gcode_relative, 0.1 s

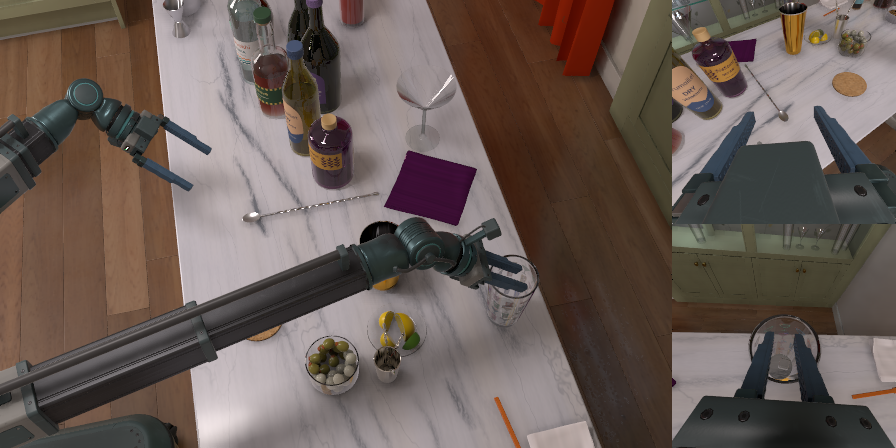R 1076 -3 137, 75 -7 -65, -8 -100 1, 27. L 547 356 159, 72 -41 -56, -49 -87 0, 80. Camera 691 -594 1343, 7 54 -84, 98 -20 -5

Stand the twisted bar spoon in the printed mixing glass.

G4 P0
